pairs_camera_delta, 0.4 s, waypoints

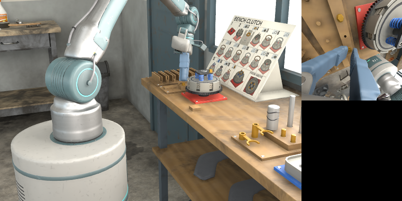R 131 -89 1517, -6 100 -2, -20 -3 -98, 13. Base. Camera 437, -3 -95 -31

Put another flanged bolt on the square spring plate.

position x=-1 y=+8 z=-4 rotation rx=-0.1 ry=+1.4 rz=+0.0
